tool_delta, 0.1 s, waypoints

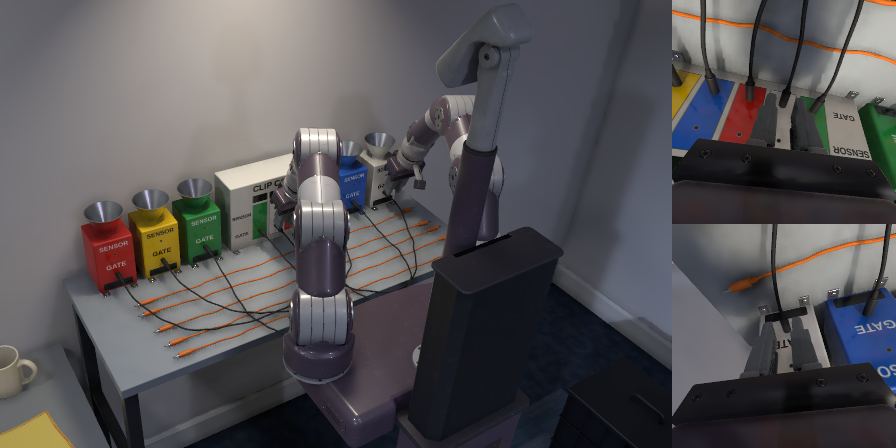R 229 1029 1680, -20 92 33, -86 -1 -51, 21. L -62 1028 1490, -23 92 32, -81 0 -59, 20. Base. Camera 1907, 4 57 82, 100 -7 0

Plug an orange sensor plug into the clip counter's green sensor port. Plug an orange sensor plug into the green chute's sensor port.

R554496444511505525500 L555553444489506474500 B500500500
